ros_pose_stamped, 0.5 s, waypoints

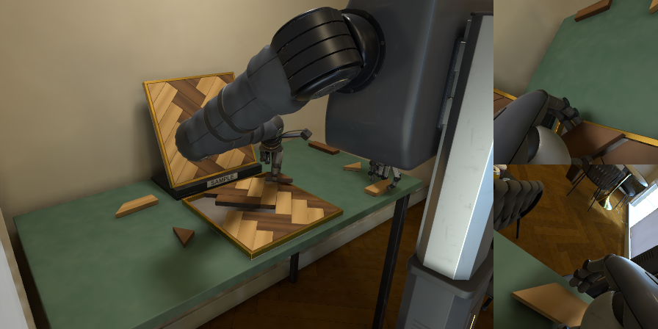R 221 -382 832, 0 0 -100, -100 9 0, 50, tips 15 14 124, 24 79 125, 7 79 125, -10 40 66, -21 39 59. L 469 -143 847, 0 0 -100, -64 77 0, 39, tips 15 -20 124, 23 -74 125, 6 -74 125, -10 -43 56, -22 -42 51. Base. Camera -254 657 1339, 67 -63 -39, -68 -73 1
right_pose: {position: {x: 0.2211, y: -0.3817, z: 0.8318}, orientation: {x: -0.676, y: 0.737, z: -0.001, w: 0.002}}
right_gripper: {position: 0.0504}
right_thumb: {thumb_x: 0.0151, thumb_y: 0.0139, thumb_z: 0.1242}
right_index: {index_x: 0.0241, index_y: 0.0795, index_z: 0.1251}
right_middle: {middle_x: 0.0067, middle_y: 0.0790, middle_z: 0.1250}
right_ring: {ring_x: -0.0100, ring_y: 0.0399, ring_z: 0.0660}
right_little: {little_x: -0.0212, little_y: 0.0395, little_z: 0.0594}
left_pose: {position: {x: 0.4687, y: -0.1430, z: 0.8473}, orientation: {x: -0.342, y: 0.940, z: -0.001, w: 0.002}}
left_gripper: {position: 0.0392}
left_thumb: {thumb_x: 0.0146, thumb_y: -0.0195, thumb_z: 0.1243}
left_index: {index_x: 0.0233, index_y: -0.0738, index_z: 0.1255}
left_middle: {middle_x: 0.0064, middle_y: -0.0737, middle_z: 0.1251}
left_ring: {ring_x: -0.0100, ring_y: -0.0431, ring_z: 0.0559}
left_little: {little_x: -0.0217, little_y: -0.0418, little_z: 0.0511}
base: {forward: 0.0000, left: 0.0000, turn_left: 0.000}

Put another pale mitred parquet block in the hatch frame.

right_pose: {position: {x: 0.2213, y: -0.3812, z: 0.8176}, orientation: {x: -0.677, y: 0.736, z: -0.003, w: 0.001}}
right_gripper: {position: 0.0254}
right_thumb: {thumb_x: 0.0160, thumb_y: 0.0297, thumb_z: 0.1224}
right_index: {index_x: 0.0234, index_y: 0.0715, index_z: 0.1247}
right_middle: {middle_x: 0.0058, middle_y: 0.0710, middle_z: 0.1238}
right_ring: {ring_x: -0.0100, ring_y: 0.0404, ring_z: 0.0635}
right_little: {little_x: -0.0212, little_y: 0.0395, little_z: 0.0574}
left_pose: {position: {x: 0.4712, y: -0.1397, z: 0.8366}, orientation: {x: -0.338, y: 0.941, z: -0.001, w: 0.002}}
left_gripper: {position: 0.0246}
left_thumb: {thumb_x: 0.0153, thumb_y: -0.0337, thumb_z: 0.1214}
left_index: {index_x: 0.0227, index_y: -0.0672, index_z: 0.1243}
left_middle: {middle_x: 0.0061, middle_y: -0.0672, middle_z: 0.1235}
left_ring: {ring_x: -0.0103, ring_y: -0.0425, ring_z: 0.0560}
left_little: {little_x: -0.0211, little_y: -0.0409, little_z: 0.0519}
base: {forward: 0.0001, left: 0.0000, turn_left: 0.000}
